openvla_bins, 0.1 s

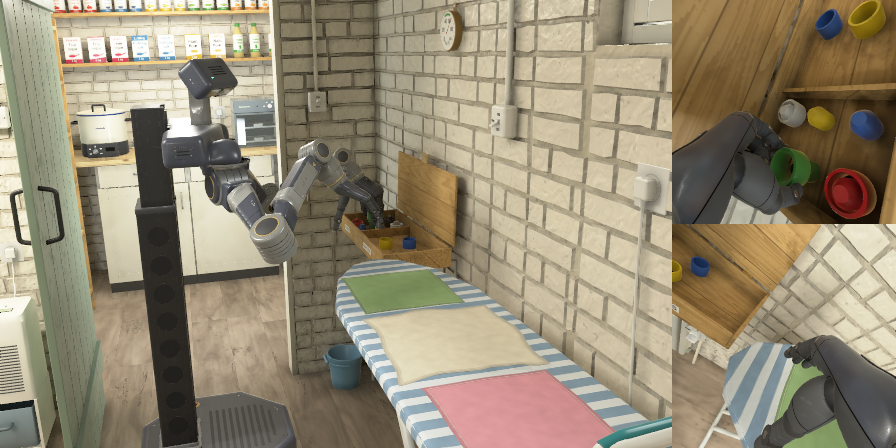R 57 2 1782, 3 96 26, 97 -9 22, 96, tips 15 -12 123, 21 106 124, 4 106 125, -13 107 122, -28 104 102. L 139 -41 2383, 11 91 41, -89 -9 44, 26, tips 15 -19 124, 15 -74 125, 7 -45 63, -10 -42 56, -22 -42 51. Base. Camera 651, -3 -96 -26

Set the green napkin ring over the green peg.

128 128 128 128 128 128 255 128 128 128 128 128 128 128 128 128 128 128 128 128 128 128 128 130 129 128 128 128 29 128 128 128 128 128 128 128 128 128 128 128 128 128 128 128 128 128 128
